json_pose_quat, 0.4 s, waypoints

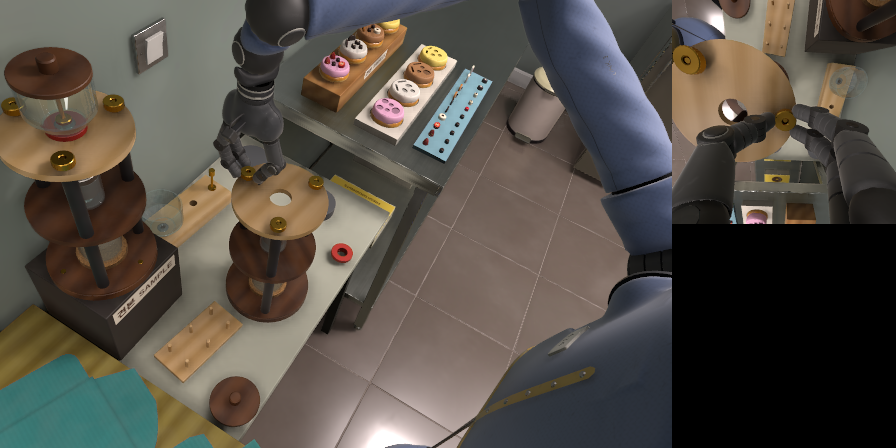R 772 16 1097, 0 0 -100, 98 19 0, 19, tips 0 -22 177, 15 20 179, -15 19 178. Camera 298 517 1816, 29 -56 -77, -75 -64 18
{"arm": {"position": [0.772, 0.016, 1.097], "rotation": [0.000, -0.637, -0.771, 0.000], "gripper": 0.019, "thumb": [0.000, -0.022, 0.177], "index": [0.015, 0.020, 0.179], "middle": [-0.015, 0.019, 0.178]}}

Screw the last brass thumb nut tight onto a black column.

{"arm": {"position": [0.771, 0.016, 1.096], "rotation": [0.001, -0.667, -0.745, 0.000], "gripper": 0.004, "thumb": [0.000, -0.017, 0.176], "index": [0.015, 0.015, 0.177], "middle": [-0.015, 0.017, 0.177]}}
